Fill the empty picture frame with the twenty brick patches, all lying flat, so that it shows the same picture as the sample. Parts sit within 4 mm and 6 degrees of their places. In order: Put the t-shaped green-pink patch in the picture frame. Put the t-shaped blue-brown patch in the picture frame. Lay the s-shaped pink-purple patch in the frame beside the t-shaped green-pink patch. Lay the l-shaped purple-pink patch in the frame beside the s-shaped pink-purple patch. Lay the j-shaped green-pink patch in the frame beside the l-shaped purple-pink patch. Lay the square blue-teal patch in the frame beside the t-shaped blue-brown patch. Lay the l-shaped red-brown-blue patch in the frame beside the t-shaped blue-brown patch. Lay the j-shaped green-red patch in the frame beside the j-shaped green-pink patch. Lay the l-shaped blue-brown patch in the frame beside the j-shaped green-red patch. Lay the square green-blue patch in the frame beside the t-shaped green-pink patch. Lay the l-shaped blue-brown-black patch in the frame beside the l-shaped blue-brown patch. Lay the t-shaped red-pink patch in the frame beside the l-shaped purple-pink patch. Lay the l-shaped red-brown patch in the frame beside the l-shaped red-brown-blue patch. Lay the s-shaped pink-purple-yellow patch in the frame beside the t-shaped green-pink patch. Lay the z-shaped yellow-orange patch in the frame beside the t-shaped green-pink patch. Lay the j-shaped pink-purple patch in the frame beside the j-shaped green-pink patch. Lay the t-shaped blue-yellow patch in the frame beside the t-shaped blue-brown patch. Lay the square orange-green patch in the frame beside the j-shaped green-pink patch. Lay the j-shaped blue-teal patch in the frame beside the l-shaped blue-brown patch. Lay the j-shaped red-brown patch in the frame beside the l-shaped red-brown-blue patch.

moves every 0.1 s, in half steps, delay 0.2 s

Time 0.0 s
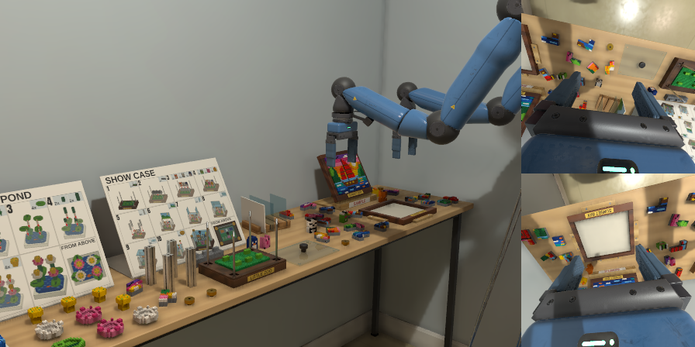C513 R630600762500600500428500431094e698554722 L562592687500600500428500431094e626558645

hold
R495498504503498503500
R485498513511494509500
R470496525522490519500
R455492540533484528500
R443488548541480534500
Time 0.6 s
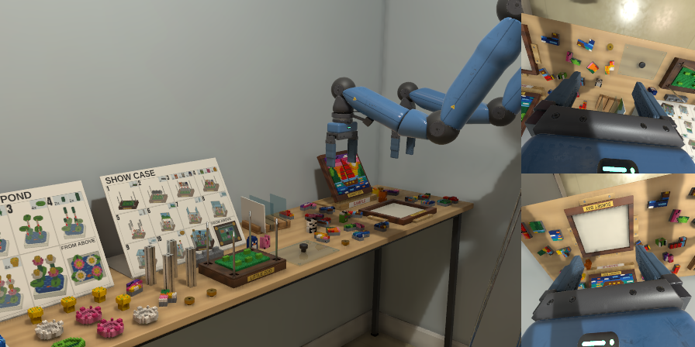C513 R628600764495600506430501428094e699555721 L562593687500600500428500431094e626558645

R438484551548478536500
R438482551550478535500
R442482550549482532500
R454484541541486526500
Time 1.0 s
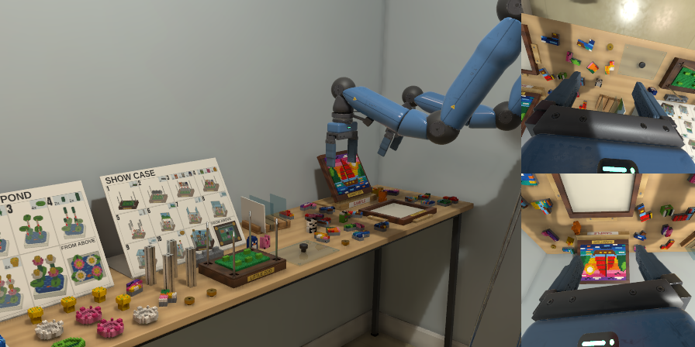C513 R615597775468588534441509420094e703558718 L562593687500600500428500431094e626558645

R468490526530490516500
R483494513517494510500
hold
hold
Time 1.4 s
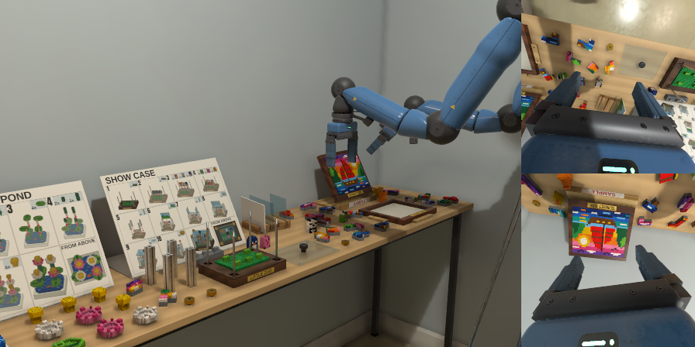C513 R606595783451570551446522419094e705560715 L562593687500600500428500431094e626558645

R500500500
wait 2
R502500499500500500460 L499498496500498500460
R511502501498498494460 L493498483500488500460
R521508502494496487460 L481500464500476500460
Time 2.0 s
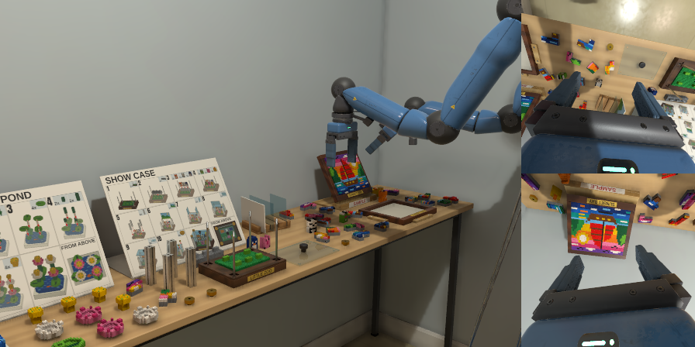C513 R606594783450569552447523419094e706560715 L562593687500600500428500431094e626558645

R536514502490490480500 L463500432501456502464
R550520500485484471469 L452500406501436502500
R560524499484482465500 L447500390500426500500
R563524502482482466500 L447500384500424500500
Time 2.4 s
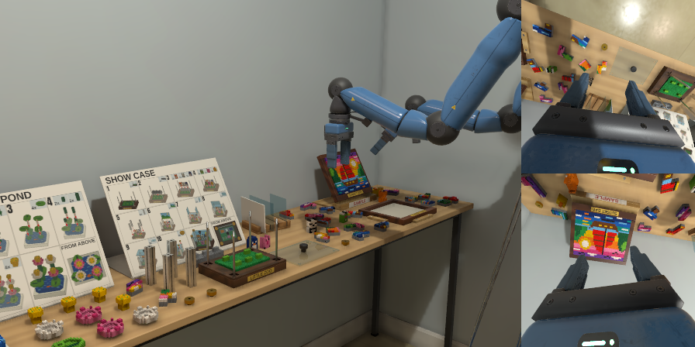C513 R610596784454576547452524415069e706560716 L558593678499600500443500418060e625558642

R563522502480480466500 L459500381501422502500
R563522502480478466500 L474502376499422504500
R565524502478478467500 L486502373499424504500
R565522502476480469500 L492500373501424502500
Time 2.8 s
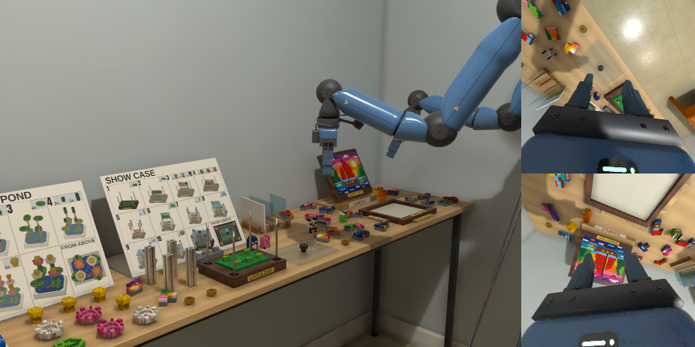C513 R626602784473592527474520406052e706558722 L546593649499600500507501400053e621558630

R563520500477480471500 L493500377501426502500
R556516500480480473500 L494500385501432502500
R542512500484484480500 L496500414500448500500
R527508500488490489500 L499500446499468498500
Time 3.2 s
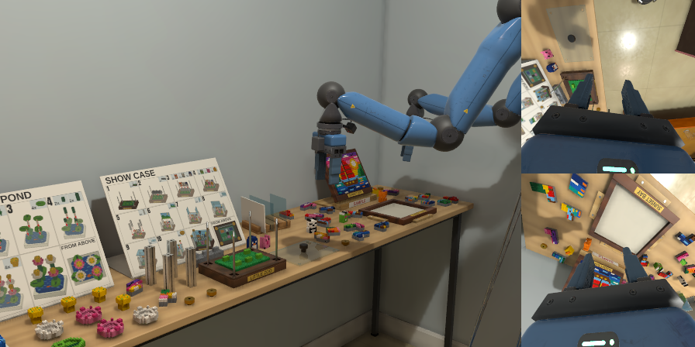C513 R638607784490599510491509401052e705556727 L544593624497600500555502416053e622559622

L500500477500484500500
L500498494
hold
R500500500
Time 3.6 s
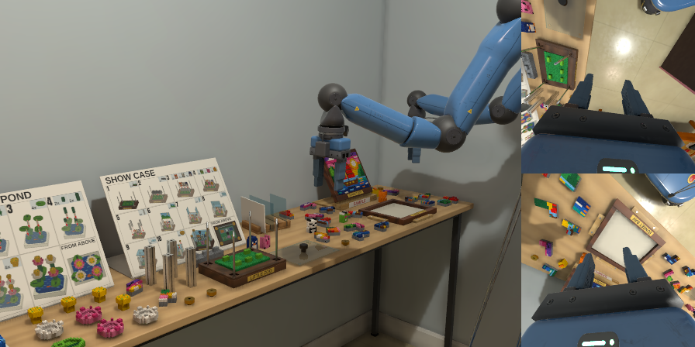C513 R645609784499600500500500400052e704554730 L543593611497600500576502436053e621559618

hold
B502503500
B506509500
B511515500
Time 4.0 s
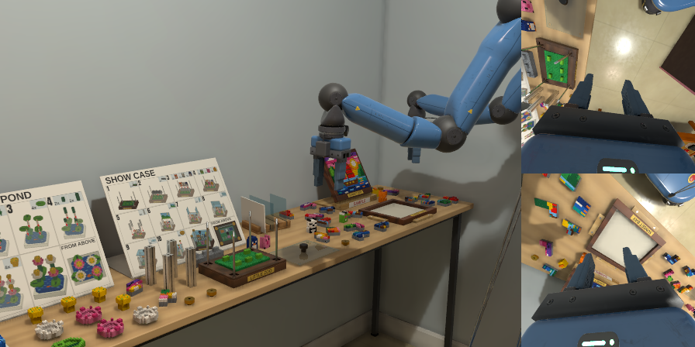C513 R645609784499600500500500400052e704554730 L543593610497600500576502436053e621559617

R496500499499500498500 B516520500
B520526500
B523531500
B526535500
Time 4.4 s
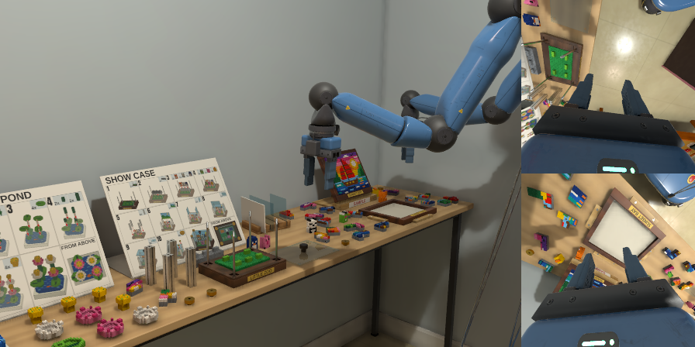C513 R637609783499600500500500400052e697554729 L535593610497600500576502435053e614559617

B529538501
L500500500 B531541501
B532543500
B534545500
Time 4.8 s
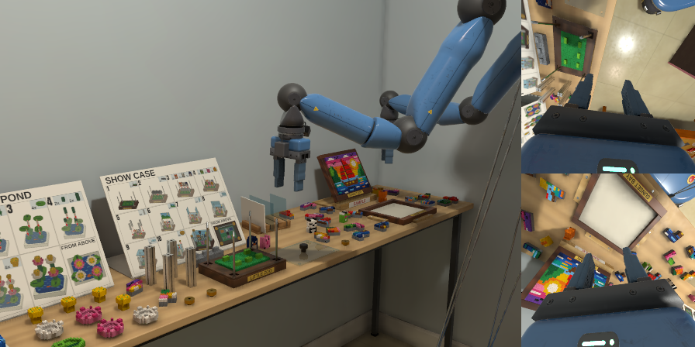C513 R616609780500600500500500400052e678554727 L514593607497600500576502436053e595559614

B534546500
B534546500
B534545500
B533543500
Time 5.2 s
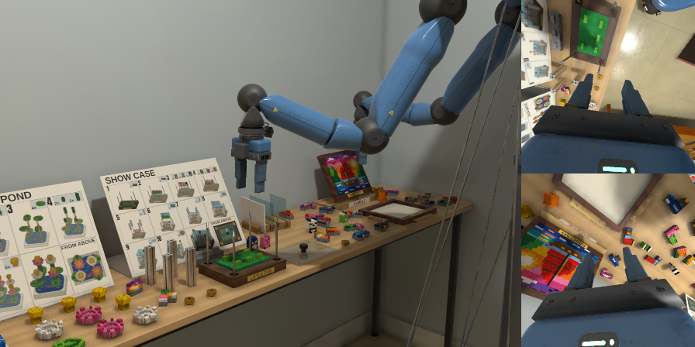C513 R590609777500600500500500400052e653554724 L489593604497600500576502436053e570559611

B531541500
B528537500
B525533501
B522530501
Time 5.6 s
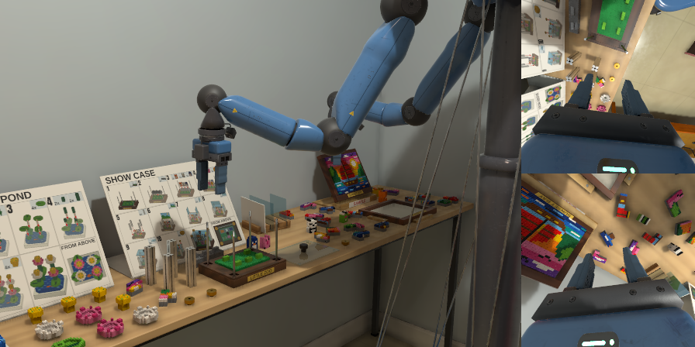C513 R566609774500600500500500400052e628554721 L465593601497600500576502436053e545559608

L504496499500500500500 B519525500
B515519500
B510514500
B506509500
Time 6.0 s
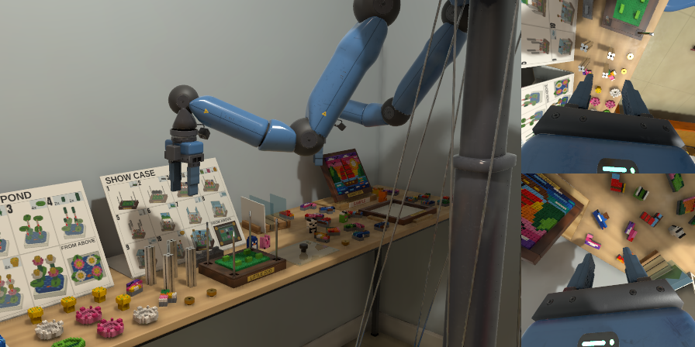C513 R550609772500600500501500400052e611554719 L449594598498600500577502436053e528559606

hold
hold
hold
L502498501
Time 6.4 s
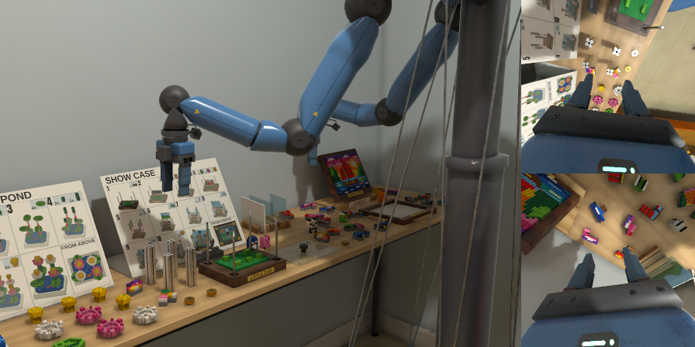C513 R547609772500600500501500400052e606554718 L445593598498600500577502436053e523559605

hold
hold
hold
hold
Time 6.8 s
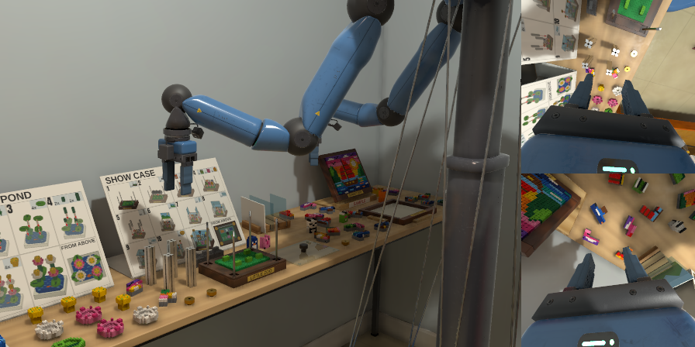C513 R547609772500600500501500400052e606554718 L446593598497600500577502436053e523559605

hold
hold
R500504500 L500504500
R500516500e500516500 L500516500e500516500
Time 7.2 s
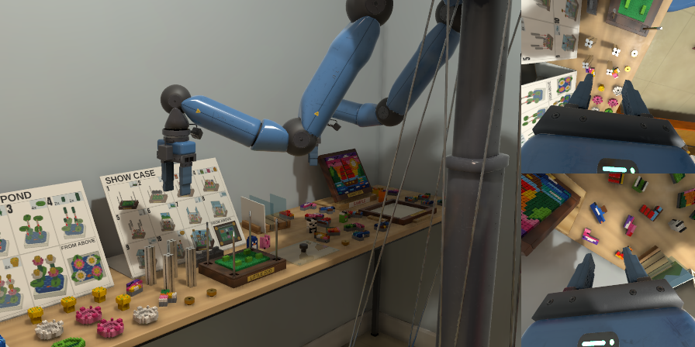C513 R547609772500600500501500400052e606554718 L446593598497600500577502436053e523559605

R500528500e500532500 L500530500e500532500
R500540500e500540500 L500540500e500540500
R500548500e500540500 L500548500e502542499
R500548500e500540500 L500548500e502542499
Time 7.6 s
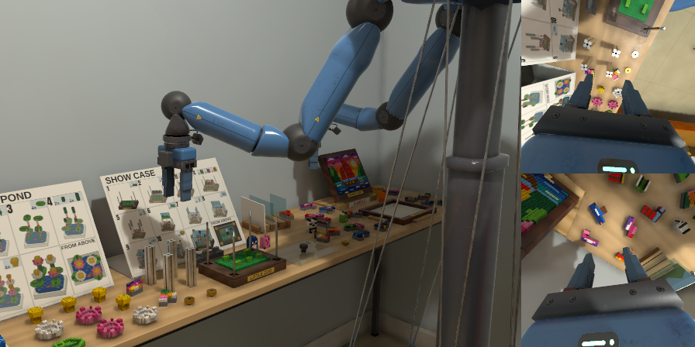C513 R547615772500600500501500400052e606560718 L446599598497600500577502436053e524564605

R500542500e500540500 L500540500e500540500
R500536500e500540500 L500536500e500540500
R502540499e500540500 L502540499e500540500
R502540499e500540500 L500542500e502540499
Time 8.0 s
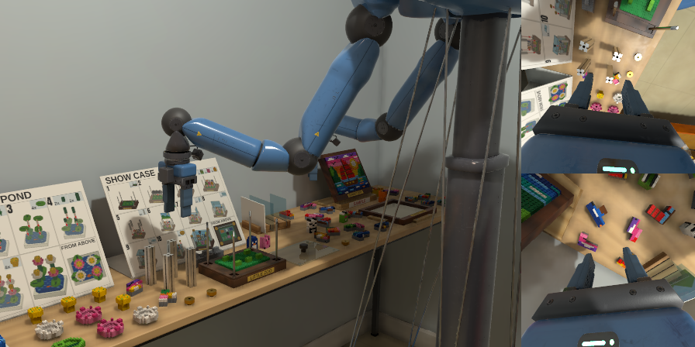C513 R547625772500600500501500400052e606569718 L446609598497600500577502436053e524574605

R500538500e500540500 L500538500e500540500
R500538500e500540500 L500536500e500540500
R500538500e500540500 L500538500e500540500
R500538500e500540500 L500538500e500540500
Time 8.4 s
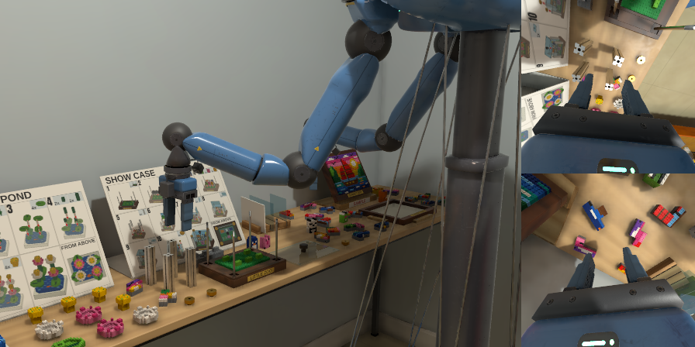C513 R547633772500600500501500400052e606576718 L446618598497600500577502436053e524580605

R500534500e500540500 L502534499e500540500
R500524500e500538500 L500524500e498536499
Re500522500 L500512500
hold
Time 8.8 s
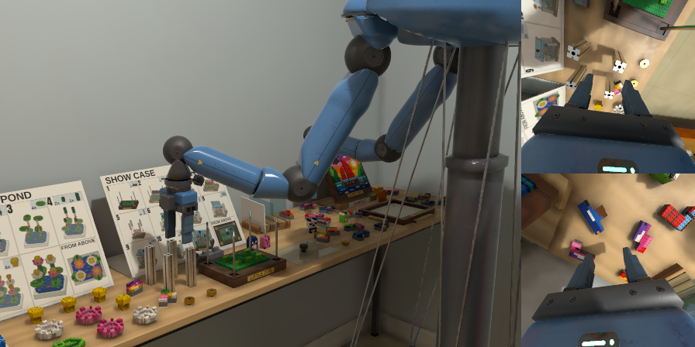C513 R547641772500600500501500400052e606585718 L446626598497600500577502436053e524589605

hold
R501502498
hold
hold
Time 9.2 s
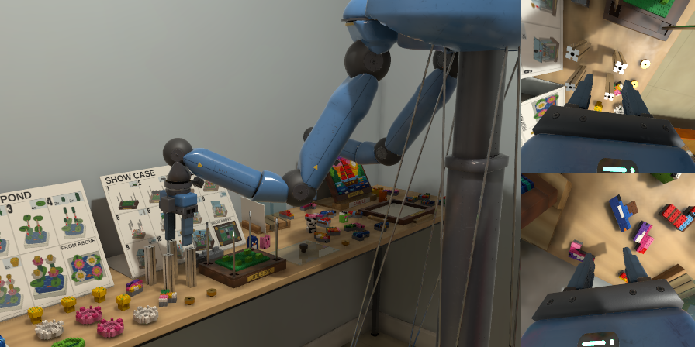C513 R547642772500600500501500400052e606587718 L446626598497600500577502436053e523592605

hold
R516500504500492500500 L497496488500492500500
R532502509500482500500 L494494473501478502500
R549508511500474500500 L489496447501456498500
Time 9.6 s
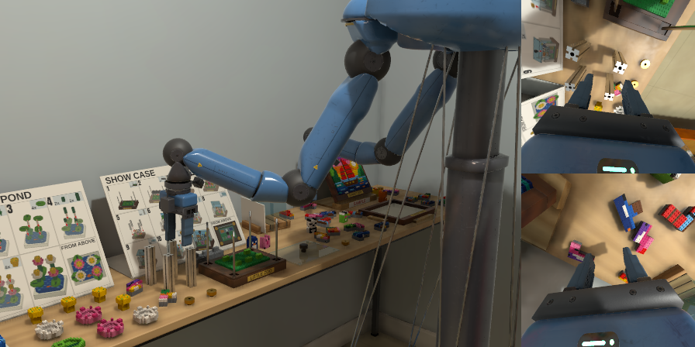C513 R548642772500600500503500400052e607588718 L445626597497600500578502438053e523592605

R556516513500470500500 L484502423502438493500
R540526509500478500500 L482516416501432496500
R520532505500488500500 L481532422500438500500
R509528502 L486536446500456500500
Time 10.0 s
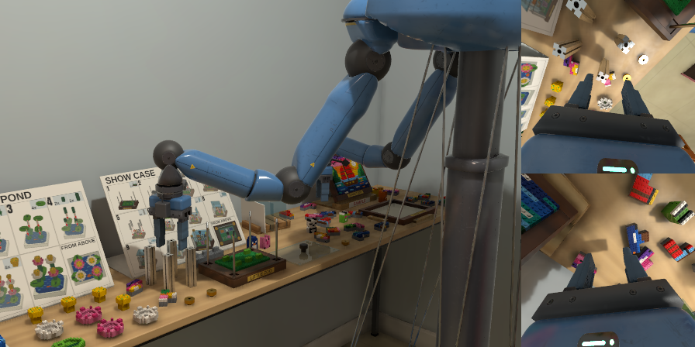C513 R558645774500600500521500402052e612591717 L443626584500600500595500469053e519589600

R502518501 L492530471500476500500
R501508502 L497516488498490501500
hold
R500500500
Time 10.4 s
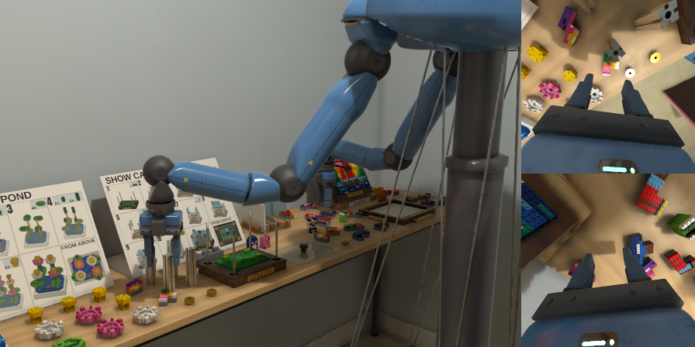C513 R559650775500600500524500403052e614592716 L440633574500600501600500498053e516586595

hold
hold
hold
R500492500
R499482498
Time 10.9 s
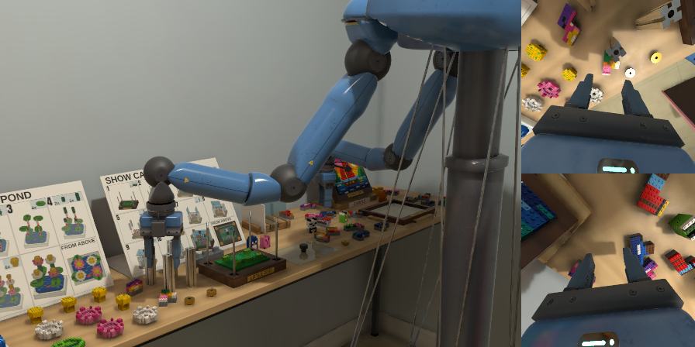C513 R559650775500600500524500403052e614592716 L440634574500600500600500498053e516587595

R500470487500498500500
R504466472
R508476448500496500500
R510494426499494498500
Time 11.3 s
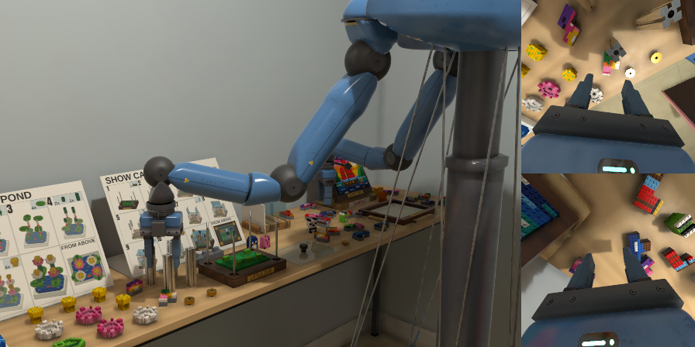C513 R559645773500600500525500403052e615593714 L440634574500600500600500498053e516587595

R509516437499494498500
R505532461
R503532482
R501522496
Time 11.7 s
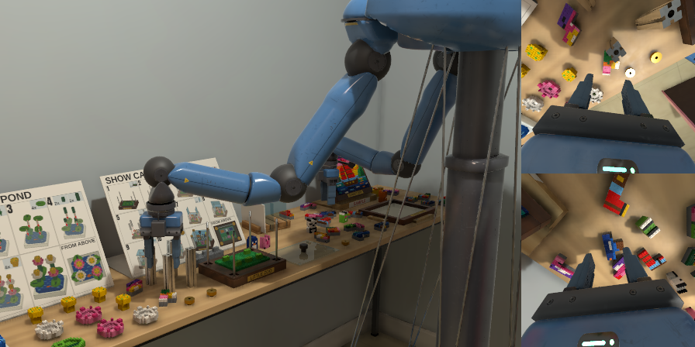C513 R561645761501600500528500404052e619596707 L440634574500600500600500498053e516587595

R500510500
R500502500
hold
hold
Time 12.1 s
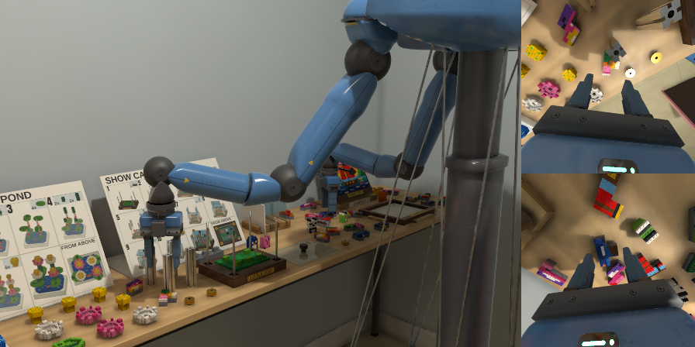C513 R561650758501600500529499404052e620597705 L440634574500600500600500498053e516587595

hold
R502510501 L502516501500498500500
R504520501 L504532501500496500500
R502522501 L504538501500496500500
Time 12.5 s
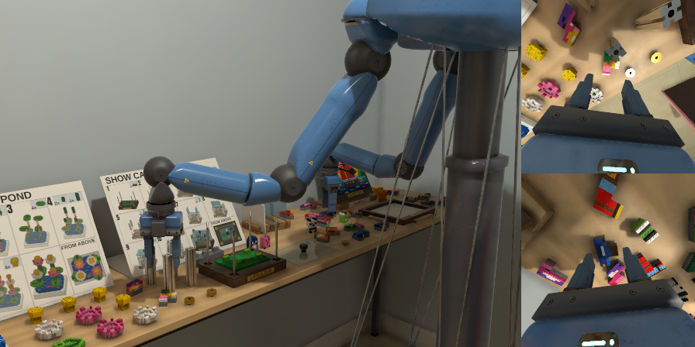C513 R561650758501600500529500404052e620597705 L440634574500600500600500498053e516587595

R500516500 L504538501501496502500
R500506500 L504538501501496502500
L504538501500496500500
L504536501500496500500
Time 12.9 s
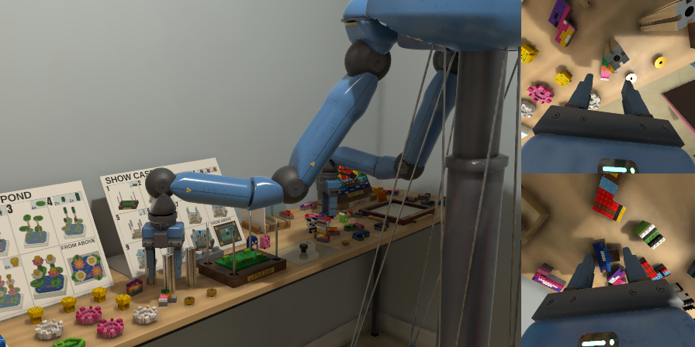C513 R562654759501600500529500404052e620597705 L441642574500600500600500501053e518588596

L502536501500496500500
L502532501
L500526500
L500516500
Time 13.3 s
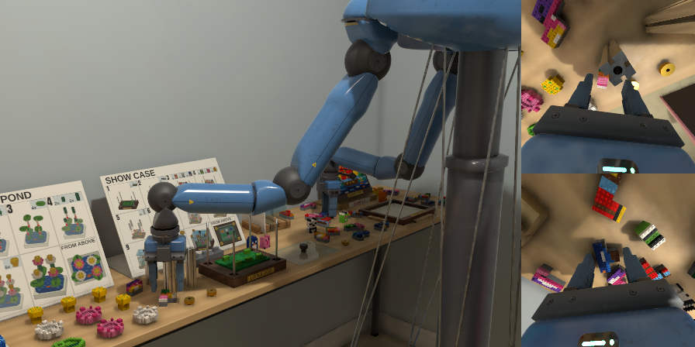C513 R562654759501600500529500404052e621597705 L442650575500600500600500504053e519588596

hold
hold
R500500500500502500480 L502498499500500500480
hold
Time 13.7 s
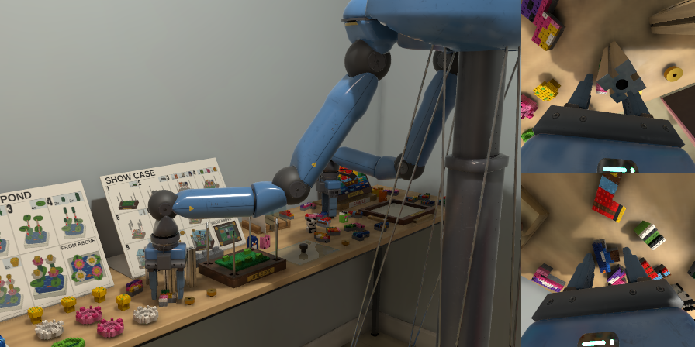C513 R562654759501600500529500404052e621597705 L442654575500600500600500505053e518588596

hold
hold
hold
hold
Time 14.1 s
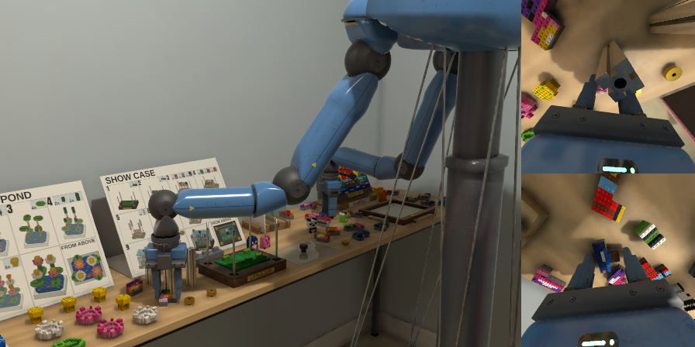C513 R562654759501600500528500404044e621597705 L442654575500600500600500505039e519588596

L500498500500500500492
R500498500500500500492 L500492500
L500482500
R500496500 L500464500
R502494499 L500444500
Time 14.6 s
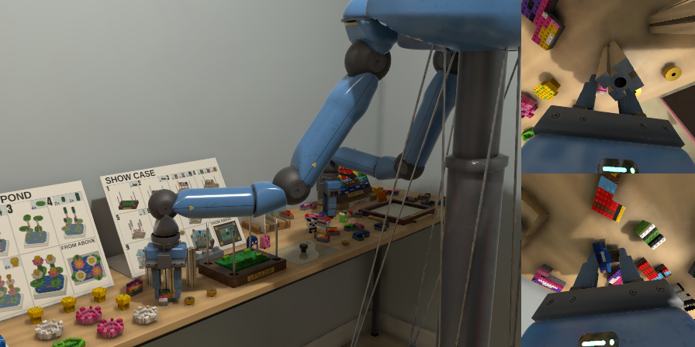C513 R562654759501600500528500404039e621597705 L442653575500600500600500505039e519588596

R502494499 L500424500
R500494500 L501412502
R500494500 L506408507500504500500
R500494500 L513414515499510502500
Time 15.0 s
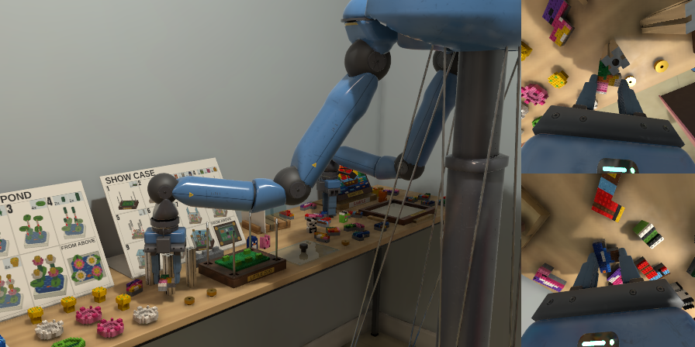C513 R562653758501600500528499404039e621597705 L442641575500600500600500505039e519588596

R500494500 L526434540497524511500
R501494502 L542454565494542521500
R501494502 L558470583490554524500
R502494499 L567480593490560522500
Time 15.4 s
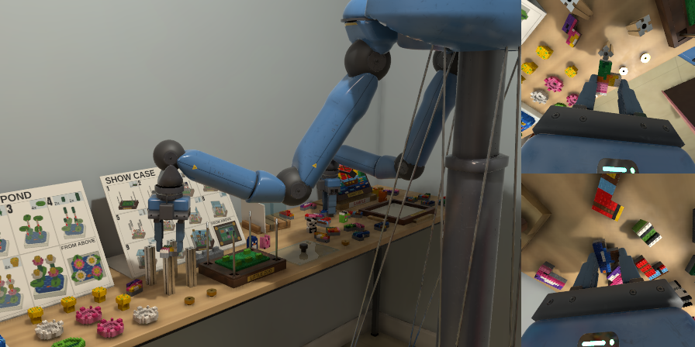C513 R562652758501600500528500404039e621597705 L445623579495600499600505495039e521590598

R502494499 L570484596490562517500
R500494500 L570486598491562513500
R500494500 L571486600493562510500
R500494500 L573486600492564509500
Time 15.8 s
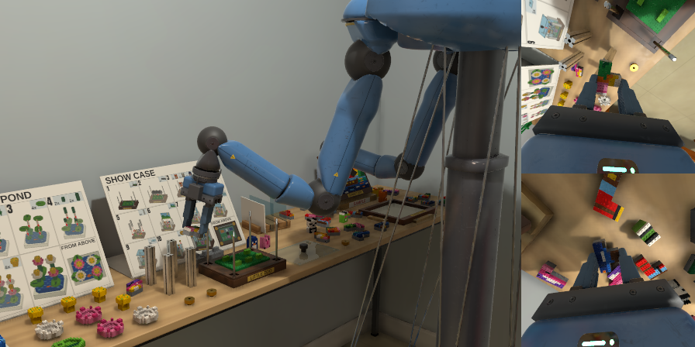C513 R562651759501600500528499404039e621597705 L459617599477597497586519453039e541599607

R500494500 L573484600492564509500
R500492500 L573484601495562510500
R500492500 L573486601494562508500
R499494498 L575488601495562506500
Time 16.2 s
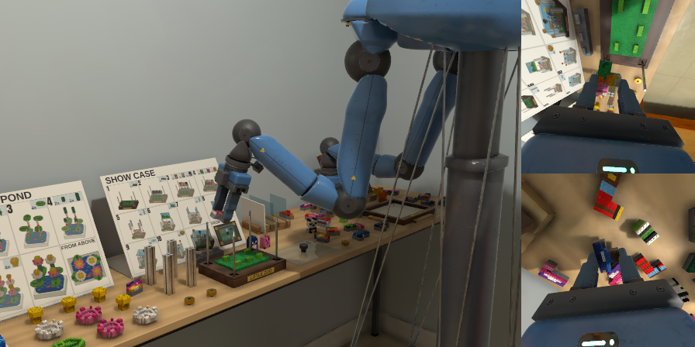C513 R562650759501600500528500404039e620597705 L474613621469595503553520417039e558602610

R499492498 L575496601495564504500
R500490500 L575506601494564500500
R500490500 L577518598494560495500
R500488500 L576530597493554492500
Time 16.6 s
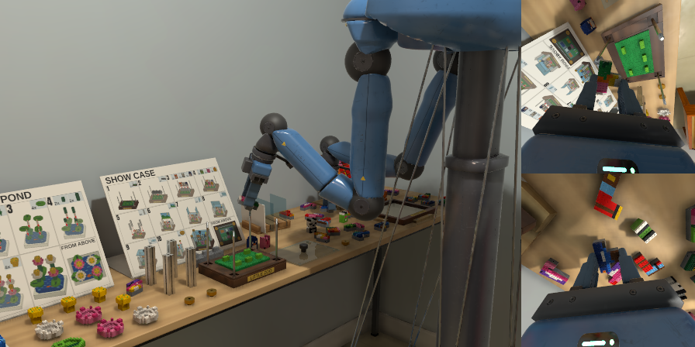C513 R562648758501600500528500404039e620597705 L491611643468594514508517402039e568602608

R500488500 L576538597495540489500
R500488500 L576542595496526487500
R500488500 L576544595496514485500
R500488500 L576542595496504485500
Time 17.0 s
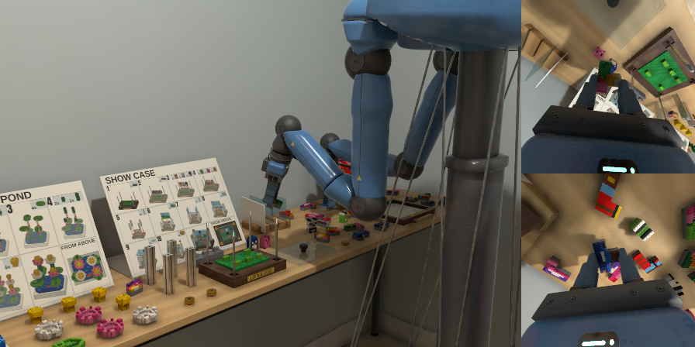C513 R562645758501600500528500404039e620597705 L508616664479596519471512405039e569602606

R500488500 L576542590494502485500
R500488500 L576542590490502486500
R500490500 L574542591486500487500
R500490500 L574542589484500488500
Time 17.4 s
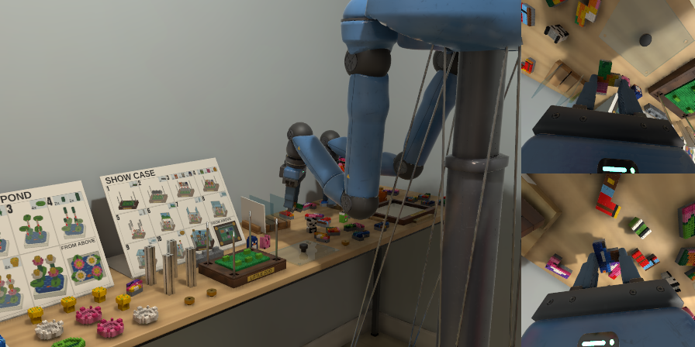C513 R562642758501600500528500404039e620597706 L526627687492599514467511406039e563602616

R500488500 L571540587485500492500
R500488500501500502500 L565536581488500495500
R502492499 L549528561
R502496499 L532518539499500498500
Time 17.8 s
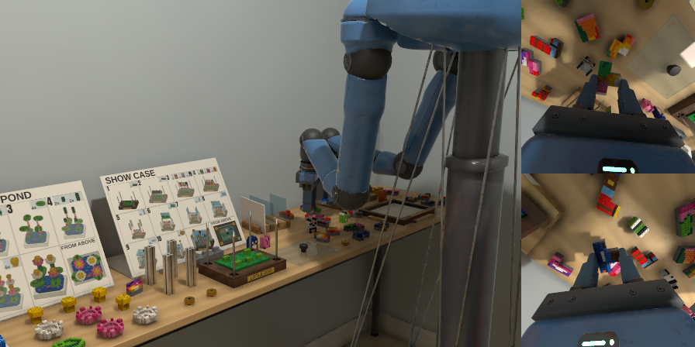C513 R562640759501600500528500404039e619597706 L540634704498600503467502406039e561600628

L516510518
hold
hold
R500498500
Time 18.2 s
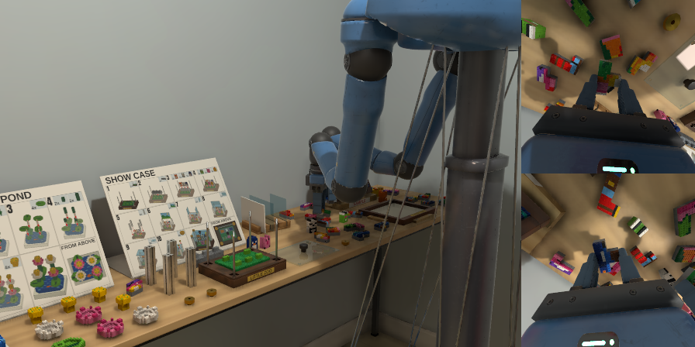C513 R562639759500600500528500404039e620597706 L548639713500600500467500406039e561598636

hold
B500496500
B499489500
B498480500
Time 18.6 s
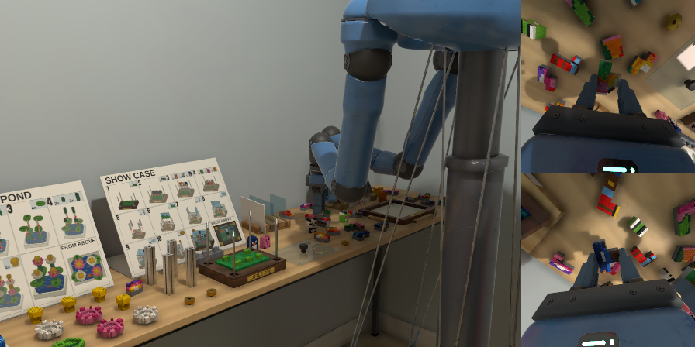C513 R562639759500600500528500404039e620597706 L548639714500600501467500406039e561598636

B498472500
B498465500
B497459499
B496454499
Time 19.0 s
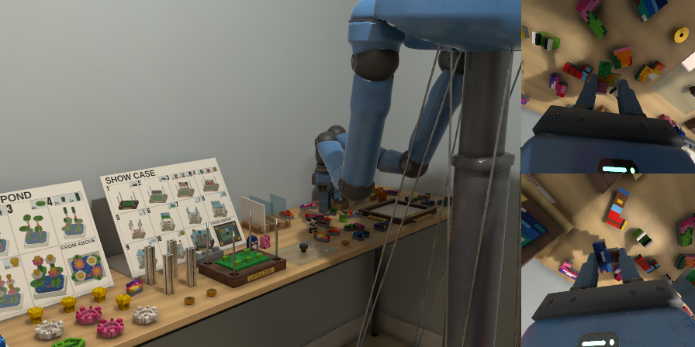C513 R569639765500600500528500404039e626597711 L555639720500600501467501406039e567598641

B496450500
B496448500
B495446499
B495445499
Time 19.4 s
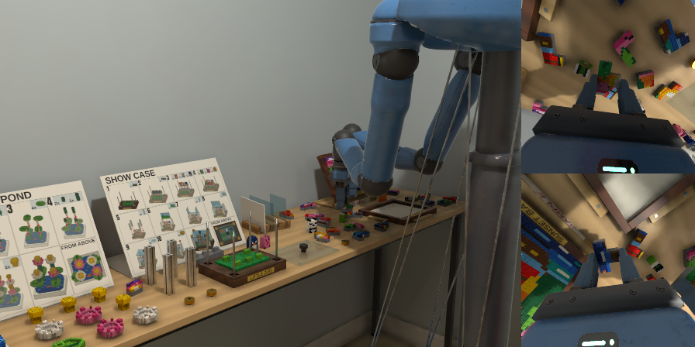C513 R586639779500600500528500404039e642597724 L572639733500600501467501406039e583598655

B496444500
B496446500
B496449499
B496453499
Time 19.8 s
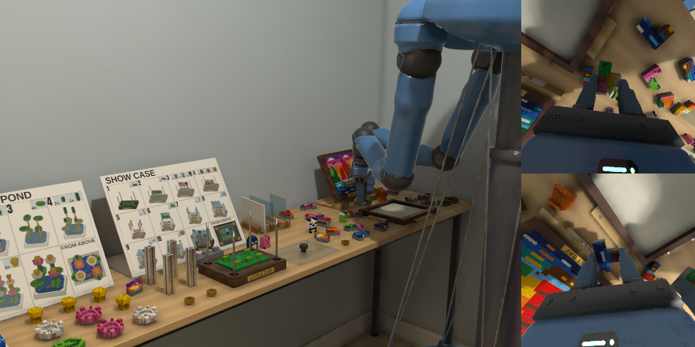C513 R608639797500600500527500404039e666597743 L594639752500600500467500406039e607598674

B497458500
B497464500
B497470500
B498477500
